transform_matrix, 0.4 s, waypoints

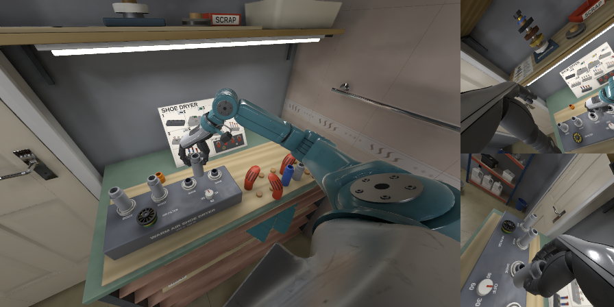R 477 -225 207, -1 0 -100, 66 75 0, 31, tips 15 22 124, 21 69 125, 3 68 125. L 402 -79 616, 0 0 -100, -100 0 0, 96, tips 15 12 123, 21 -106 124, 4 -106 125. Base. Camera 118 -57 563, 57 -51 -64, -67 -74 0
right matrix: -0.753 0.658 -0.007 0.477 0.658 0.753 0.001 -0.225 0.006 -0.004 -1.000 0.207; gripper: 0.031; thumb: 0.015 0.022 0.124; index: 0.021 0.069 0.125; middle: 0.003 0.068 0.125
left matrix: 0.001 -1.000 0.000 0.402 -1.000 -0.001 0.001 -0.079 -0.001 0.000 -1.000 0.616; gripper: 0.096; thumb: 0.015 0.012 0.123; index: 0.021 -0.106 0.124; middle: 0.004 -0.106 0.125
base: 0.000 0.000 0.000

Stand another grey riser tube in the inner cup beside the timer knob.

right matrix: -0.578 0.816 -0.002 0.507 0.816 0.578 0.000 -0.191 0.001 -0.002 -1.000 0.217; gripper: 0.016; thumb: 0.016 0.034 0.121; index: 0.020 0.061 0.124; middle: 0.004 0.064 0.124
left matrix: 0.000 -1.000 0.000 0.402 -1.000 0.000 0.000 -0.079 0.000 0.000 -1.000 0.616
